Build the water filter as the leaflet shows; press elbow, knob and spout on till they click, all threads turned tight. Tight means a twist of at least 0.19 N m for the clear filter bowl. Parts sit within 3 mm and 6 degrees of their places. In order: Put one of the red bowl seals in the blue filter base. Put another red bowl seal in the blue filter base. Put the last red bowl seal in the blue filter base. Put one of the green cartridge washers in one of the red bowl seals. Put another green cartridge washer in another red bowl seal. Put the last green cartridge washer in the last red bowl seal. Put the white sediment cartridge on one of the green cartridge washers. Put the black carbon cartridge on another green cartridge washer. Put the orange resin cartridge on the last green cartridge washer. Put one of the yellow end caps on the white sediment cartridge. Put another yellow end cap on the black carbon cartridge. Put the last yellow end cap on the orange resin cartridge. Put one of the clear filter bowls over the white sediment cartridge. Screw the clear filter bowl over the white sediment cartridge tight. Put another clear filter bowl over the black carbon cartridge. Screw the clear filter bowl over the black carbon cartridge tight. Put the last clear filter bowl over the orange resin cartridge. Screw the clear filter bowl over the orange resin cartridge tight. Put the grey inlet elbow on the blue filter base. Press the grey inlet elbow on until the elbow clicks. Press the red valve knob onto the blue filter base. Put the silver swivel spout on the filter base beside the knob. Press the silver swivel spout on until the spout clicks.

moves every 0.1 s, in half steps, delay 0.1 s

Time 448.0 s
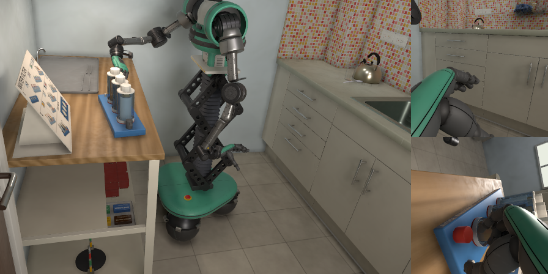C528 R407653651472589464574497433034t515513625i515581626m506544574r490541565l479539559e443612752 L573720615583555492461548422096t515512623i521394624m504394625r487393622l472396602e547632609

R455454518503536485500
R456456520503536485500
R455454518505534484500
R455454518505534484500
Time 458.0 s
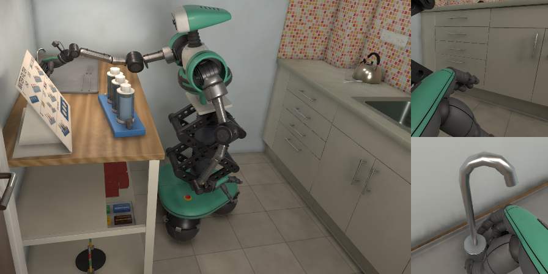C528 R302666685465578447416500555027t515517625i515576626m506544574r490540566l479539560e416646730 L573771615584554492461549422096t515512623i521394624m504394625r487393622l472396602e546681604

Rt500505500
Rt500505500i500497500
Rt500502499
Rt501517496i502482496m500500498r500500499l500500499
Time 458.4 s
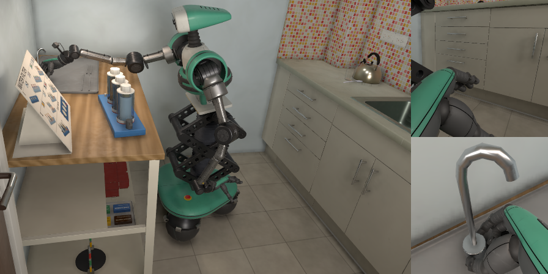C528 R302666684465578447416500555022t515521625i515573626m507544574r490540566l479539560e416646730 L573771615584554492461549422096t515512623i521394624m504394625r487393622l472396602e546681604

Rt503533488i505466487m500500497r500500497l500500497
Rt505543481i507457479m500500497l501500497
Rm500500497r500500497
R500484500t505543481i507458479m500500497r500500497l501501498
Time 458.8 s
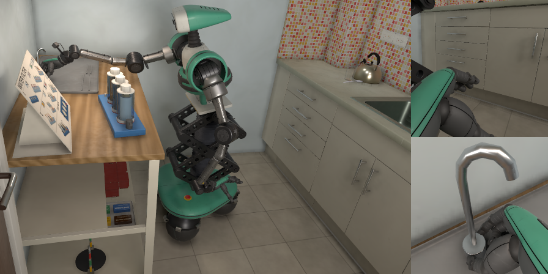C528 R302666684465578447416500555018t515523624i515570625m507544572r490540563l479539557e416647730 L573771615584554492461549422096t515512623i521394624m504394625r487393622l472396602e546681604

R498458501m500500497l500500498
R500450500i507457479m500500497r500500497l500500498
R503466501m500500497r500500497l500500498
hold
